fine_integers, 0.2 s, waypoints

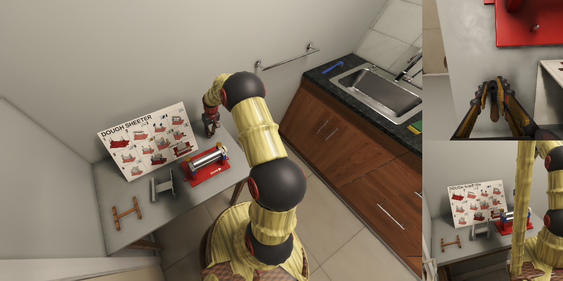R 653 -25 884, 1 0 -100, -20 98 0, 22. Base. Camera 48 169 1731, 54 -18 -83, -31 -95 0
65264,-2505,88361,-3094,31185,17,2198,0,0,0

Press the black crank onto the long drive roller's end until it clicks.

65291,-2512,88442,-3050,31164,58,39,-2,4,1
